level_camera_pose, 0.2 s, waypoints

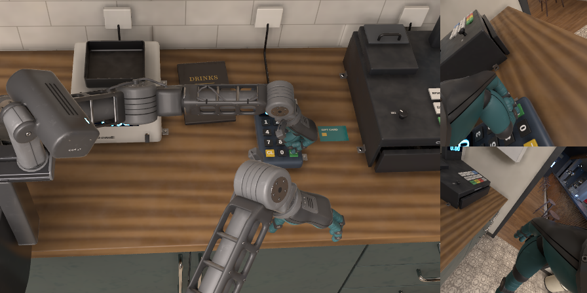R 227 1065 543, 0 100 0, 100 0 9, 96, tips 15 -12 123, 21 106 124, 4 106 125, -13 107 122. L 292 1399 947, -17 98 -1, -98 -17 -9, 0, tips 21 -44 80, 17 -46 124, 6 -43 74, -10 -40 66. Base. Camera 2354, 5 83 56, 100 -6 0
R557766386500600500600500509096t500500500i500500500m500500500r500500500 L573850487483598499402483491000t500500500i500500500m500500500r500500500 B500500500

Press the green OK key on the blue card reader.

L573848487483598499402483491000i499496501
